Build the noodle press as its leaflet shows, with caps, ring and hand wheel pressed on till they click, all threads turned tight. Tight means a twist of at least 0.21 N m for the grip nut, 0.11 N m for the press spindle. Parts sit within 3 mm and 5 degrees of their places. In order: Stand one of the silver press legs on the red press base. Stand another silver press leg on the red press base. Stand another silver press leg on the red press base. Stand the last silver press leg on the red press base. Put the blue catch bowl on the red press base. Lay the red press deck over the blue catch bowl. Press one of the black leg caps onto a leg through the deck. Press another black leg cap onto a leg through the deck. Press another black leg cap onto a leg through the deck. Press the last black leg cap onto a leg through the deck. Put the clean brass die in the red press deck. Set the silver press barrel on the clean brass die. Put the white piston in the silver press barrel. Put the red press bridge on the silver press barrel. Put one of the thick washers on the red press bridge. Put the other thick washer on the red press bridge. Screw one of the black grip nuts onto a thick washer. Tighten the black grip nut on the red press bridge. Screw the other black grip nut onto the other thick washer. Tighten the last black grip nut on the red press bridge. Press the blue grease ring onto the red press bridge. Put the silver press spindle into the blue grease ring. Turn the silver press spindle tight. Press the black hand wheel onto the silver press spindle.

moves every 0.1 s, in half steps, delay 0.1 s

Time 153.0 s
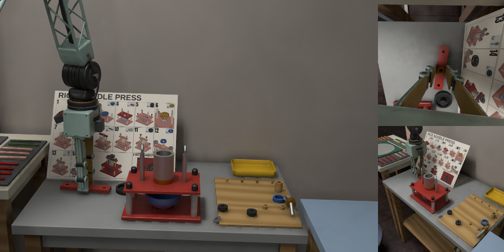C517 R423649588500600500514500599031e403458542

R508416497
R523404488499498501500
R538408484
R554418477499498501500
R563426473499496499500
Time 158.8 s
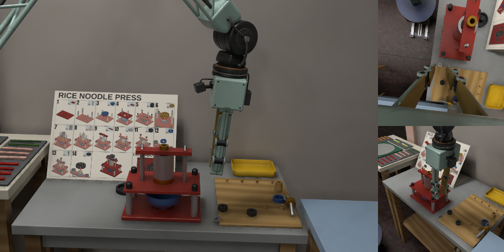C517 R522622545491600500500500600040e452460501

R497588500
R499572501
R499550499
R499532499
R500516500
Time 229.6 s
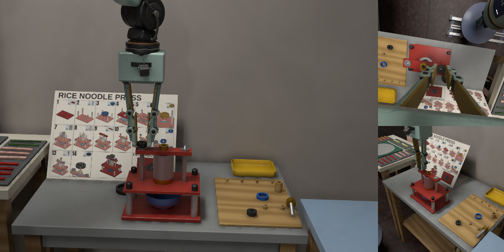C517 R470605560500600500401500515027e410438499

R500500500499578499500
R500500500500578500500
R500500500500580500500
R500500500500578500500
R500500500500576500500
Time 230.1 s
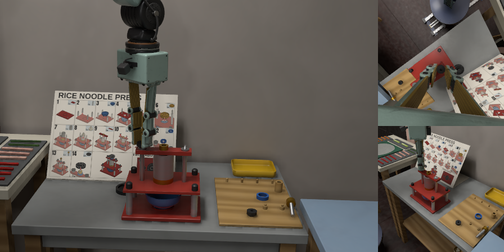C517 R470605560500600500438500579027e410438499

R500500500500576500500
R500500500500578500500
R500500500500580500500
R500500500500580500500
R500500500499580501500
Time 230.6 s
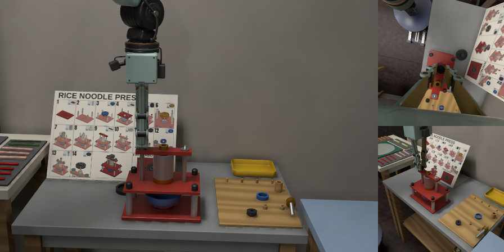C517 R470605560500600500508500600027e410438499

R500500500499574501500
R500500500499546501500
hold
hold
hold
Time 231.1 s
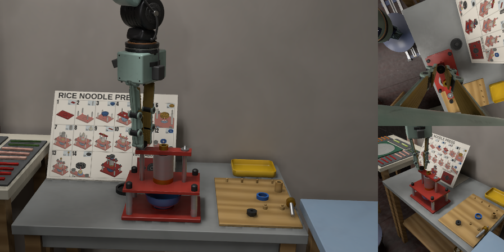C517 R470605560500600500547500588027e410438499

R501500499500524500500
R501500499500540500500
R501500499499530501500
hold
R499500499500506500500
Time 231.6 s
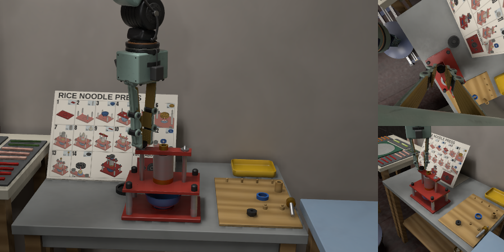C517 R470605560500600500562500579028e411438499

hold
R500500500500504500511
hold
hold
hold
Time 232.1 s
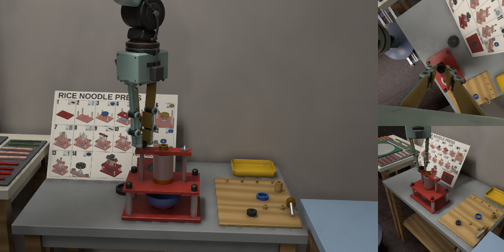C517 R470605560500600500562500578032e410438499

hold
hold
hold
hold
R500482500500500500506
R501462499
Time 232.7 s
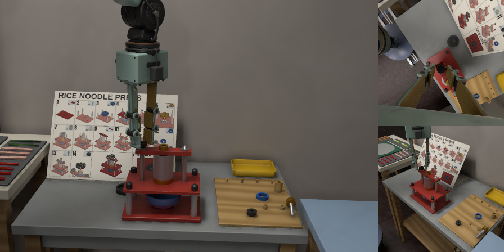C517 R470603560500600500563500577041e410438498

R510440498500494500500
R527434498500488500500
R555452495499478501500
R579482494499468501500
R595514492500464500500
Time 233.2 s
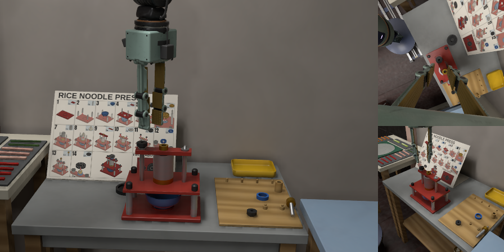C517 R481590559499600500550500587045e411437494

R597534489499462499500
R599544491500460497500
R600546492500458497500
R597544489500460497500
R599548491500460494500
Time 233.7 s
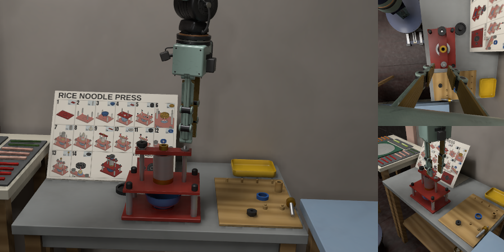C517 R507601556498600500514500599045e431447500

R597548489500460494500
R597546489501460496500
R599548491501462496500
R597550489500462494500
R590560491500464494500
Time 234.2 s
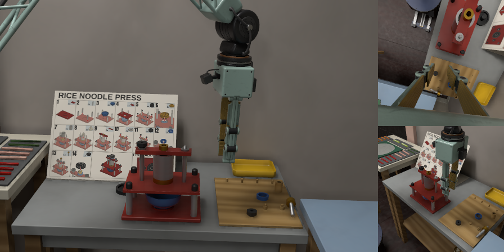C517 R534613554498600500477500597045e452461504

R578572492501468496500
R562584494501474496500
R544592495500482494500
R524588496500490494500
R510576498
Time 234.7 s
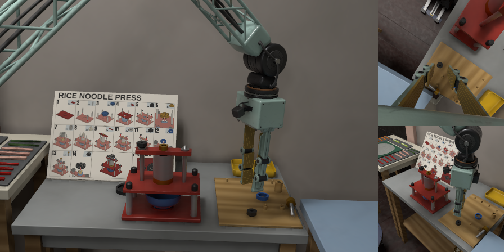C517 R548635552498600499457500590045e469477508

R503554500
R500536500
R500516497
hold
hold
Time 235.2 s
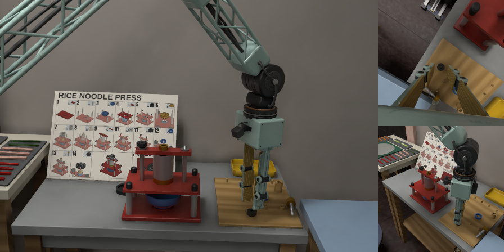C517 R549643552500600500457500590045e471480510

hold
hold
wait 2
R500502500500508500500
R500506500500516500500
R500512500500526500500
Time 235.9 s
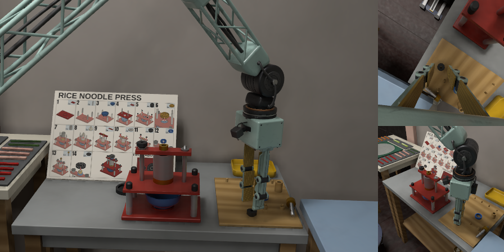C517 R549644552500600500462500593045e471480510

R500514500500534500500
R500518500500532500500
R500522500500524500500
R500524500500514500500
R500518500500504500471
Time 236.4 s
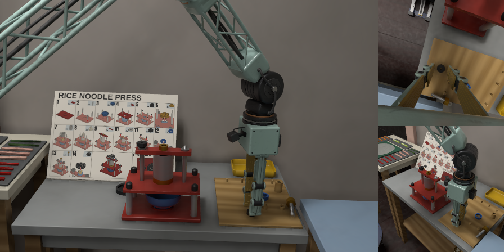C517 R549649552500600500486500599045e474483511

R500510500
hold
hold
hold
hold
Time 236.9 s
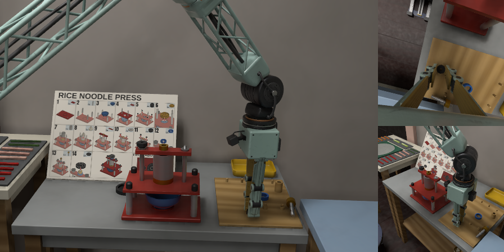C517 R549651552500600500486500599027e474484511

hold
hold
R499482499
R497464500500494500500
R487448502500478500500
R479446504500460500500
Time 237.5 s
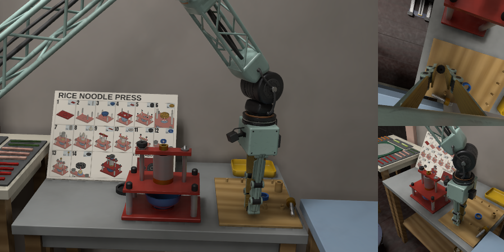C517 R548645552500600500482500598026e471480510

R473448504500448500500
R472456506499444501500
R470466505499442501500
R470468505499442501500
R470468505500442503500
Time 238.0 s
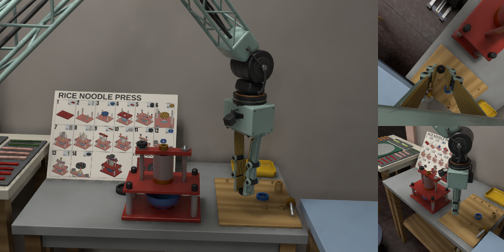C517 R540633553501600500436501577026e461470508

R470468505500442503500
R470468505499442501500
R470466505499442501500
R470470505499442501500
R470470505499442501500
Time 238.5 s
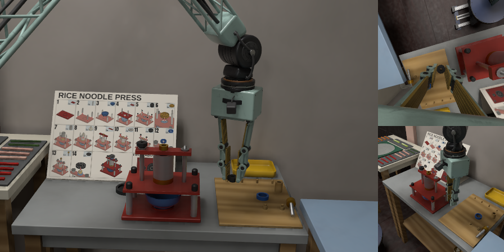C517 R532624554501600500405501530026e453463507

R470468505499442501500
R470468505499442501500
R470468505500442503500
R469468506500442503500
R472468506499444501500
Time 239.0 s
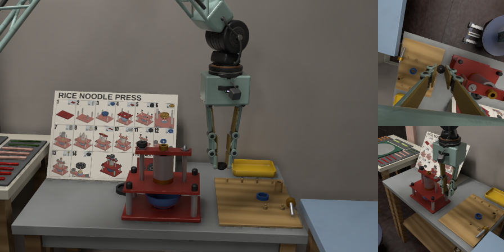C517 R524615556501600500403501474026e445457505

R472468506499442501500
R470468505500442503500
R469468503500442503500
R470468505500442500500
R472468506500442500500
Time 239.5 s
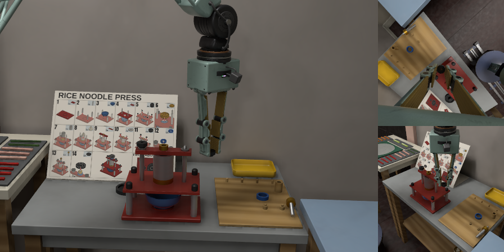C517 R515607557501600500432501427026e436451502

R470468505499442501500
R470470505500442503500
R470468505500442503500
R470468505499442501500
R469472506499442501500
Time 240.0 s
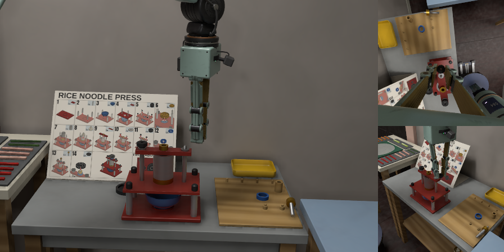C517 R507598559501600500482501402026e428445500

R470478505499444501500
R476490504501450501500
R479502504501458501500
R486516503500472503500
R493522501499488501500
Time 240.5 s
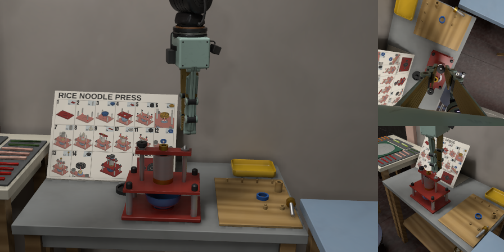C517 R500595560501600501529500404026e424443499

R499514499
R500504500501500501500
hold
hold
hold
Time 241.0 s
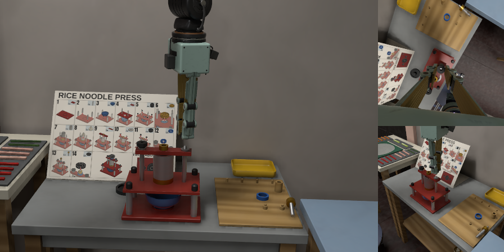C517 R500597560500600501532501405026e425444500

hold
hold
R499510499
R499522499
R499526499
R499522499499498499500
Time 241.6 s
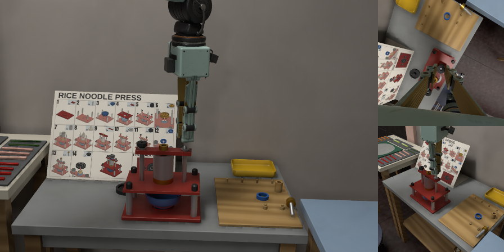C517 R500601560500600500532501405026e426445501

R500516500
R500512500
R500506500
hold
hold
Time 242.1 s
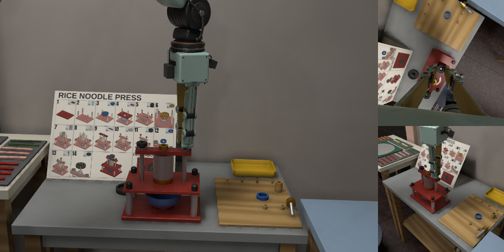C517 R500603560500600500532500405026e427446502

R500502500500520500500
R500502500500540500500
R500502500500558500500
R500502500500572500500
R500502500500578500500
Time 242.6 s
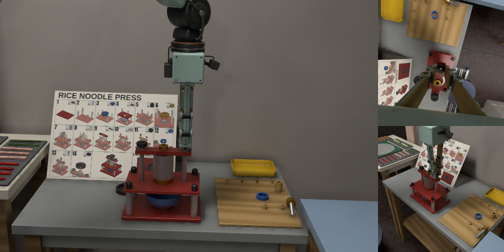C517 R500603560500600500491500400026e427446502

R499502501500582500500
R499502501500580500500
R501502501500578500500
R501502501500580500500
R501502501500580500500
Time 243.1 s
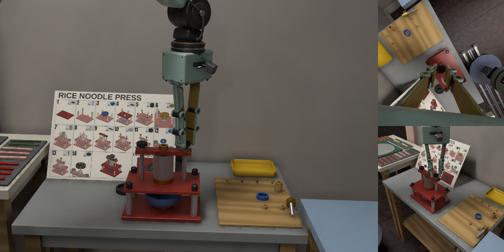C517 R500603560500600500425500434026e427446502

R501502501500580500500
R501502501500580500500
R501502501500580500500
R501502501500578500500
R501502501500580500500
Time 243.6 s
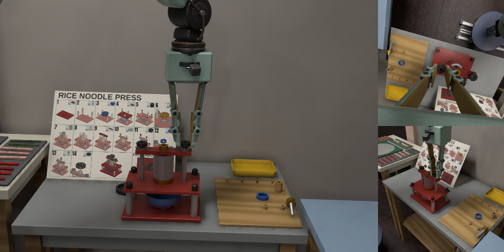C517 R500603560500600500400500504026e427446502

R501502501500580500500
R501502501500580500500
R501502501500580500500
R501502501500580500500
R500502500500580500500
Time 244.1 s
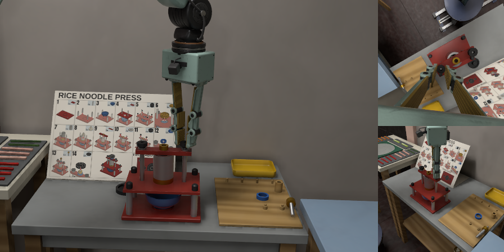C517 R500603560500600500430500572026e428446502

R500502500500580500500
R501502501500580500500
R501502501500578500500
R501502499500578500500
R501502499500580500500
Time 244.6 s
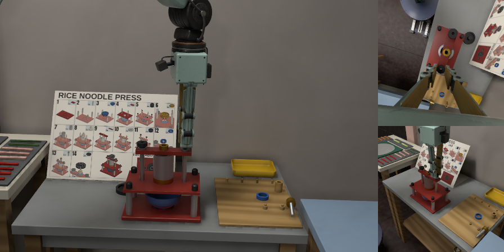C517 R500604560500600500499500600026e428446502

R501502501500580500500
R500502500500578500500
R500502500500578500500
R500502500500578500500
R500502500500580500500
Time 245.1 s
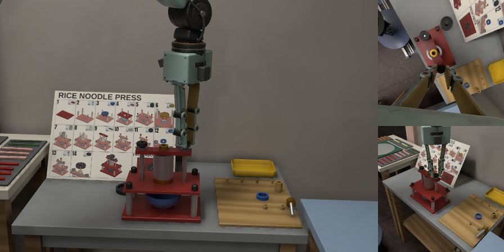C517 R500604560500600500568500573026e428446502

R501502499500580500500
R501502499500580500500
R500502500500578500500
R500502500500578500500
R500502500500578500500
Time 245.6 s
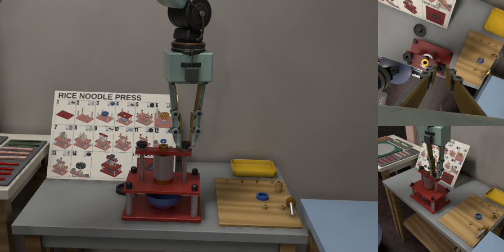C517 R500604560500600500600500506026e427446502

R500502500500578500500
R500502500500578500500
R500502500500572500500
R500502500500546500500
hold
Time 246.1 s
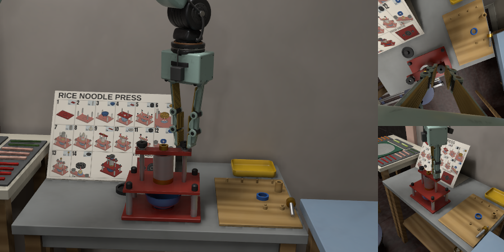C517 R500604560500600500583500444026e427446502

hold
hold
R500500500500498500511
R500500500500496500500
R500500500500482500500
R501500501500462500500
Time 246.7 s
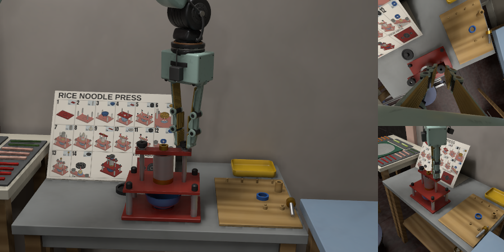C517 R500604560500600500586500448038e427446502

R501500501500442500500
R500500500500426500500
R500500500500420500500
R500500500500422500500
R500500500500422500500
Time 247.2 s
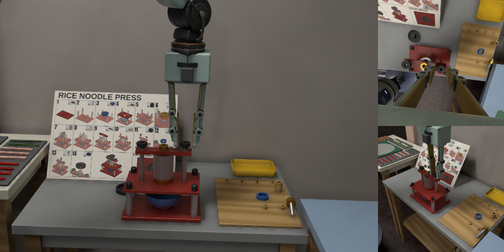C517 R500604560500600500599500513038e427446502

R500498500500422500500
R500500500500420500500
R500500500500422500500
R500500500500422500500
R500500500500422500500
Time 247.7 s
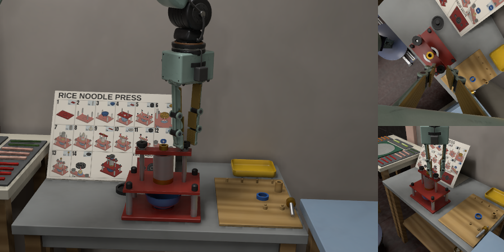C517 R500604560500600500563500578038e427446502

R500500500500422500500
R500500500500422500500
R500500500500420500500
R500500500500420500500
R500500500500422500500
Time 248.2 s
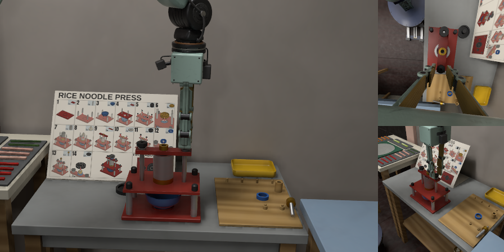C517 R500604560499600500491500600038e428446502

R500500500500422500500
R500500500500422500500
R500500500500422500500
R500500500500422500500
R500500500500420500500
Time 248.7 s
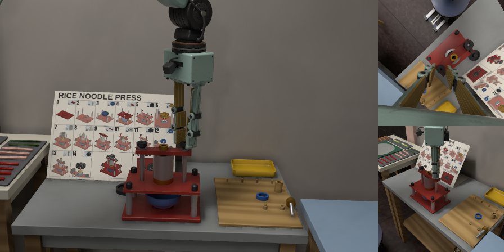C517 R500604560499600500425500566038e428446502

R500500500500422500500
R500500500500422500500
R500500500500422500500
R500500500501420499500
R500500500501422499500
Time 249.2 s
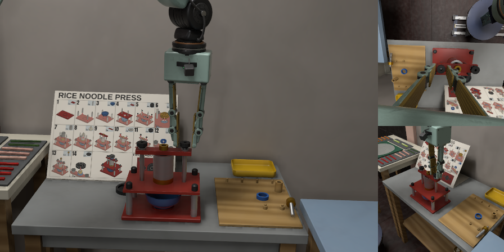C517 R500604560500600500400500496038e428446502

R499500499500422500500
R500500500500422500500
R500500500500422500500
R500500500500422500500
R500500500500420500500
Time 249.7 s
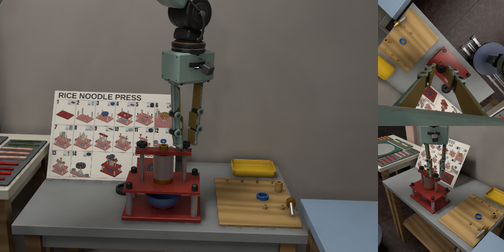C517 R500604560500600500430500428038e427446502

R500500500500422500500
R500500500500422500500
R500500500500422500500
R500500500500422500500
R500500500500422500500
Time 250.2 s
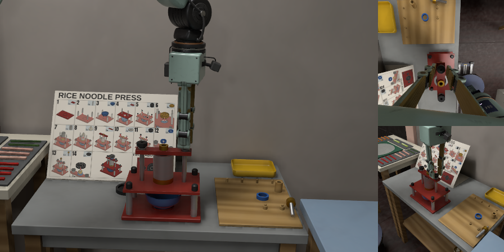C517 R500604560500600500499500400038e427446502

R500500500500426500478
R500500500501454499500
hold
R500500500500500500500
hold
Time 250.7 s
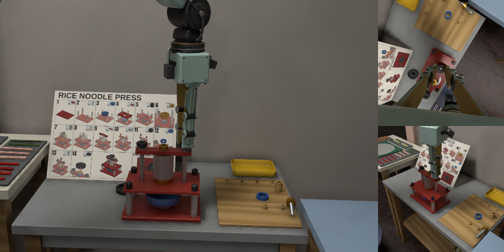C517 R500604560500600500534500406028e427446502

hold
hold
hold
R500500500500518500500
R500500500500540500500
R500500500500558500500
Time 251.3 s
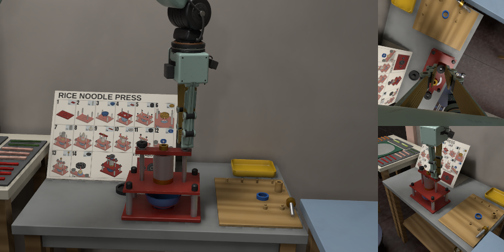C517 R500604560500600500519500402027e427446502

R500500500500572500500
R500500500500578500500
R500500500500580500500
R500500500500580500500
R500500500500578500500
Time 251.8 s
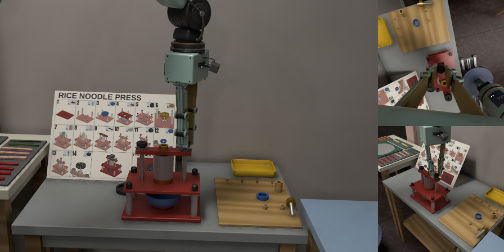C517 R500604560500600500448500414027e427446502

R500500500500578500500
R500500500499578501500
R500500500499578501500
R500500500500578500500
R500500500500578500500
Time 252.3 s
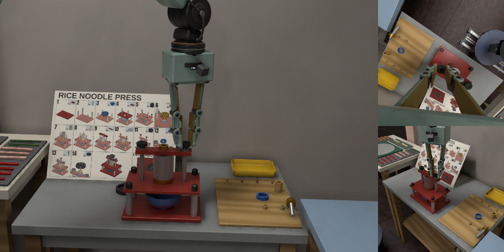C517 R500604560500600500404500473027e427446502

R500500500500578500500
R500500500500580500500
R500500500500580500500
R501500501500578500500
R500500500500578500500
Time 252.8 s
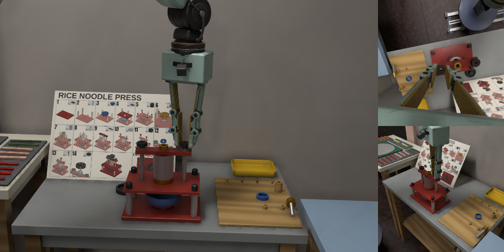C517 R500604560500600500412500547027e427446502

R500500500500578500500
R500500500500578500500
R500500500500580500500
R500500500500580500500
R500500500500578500500
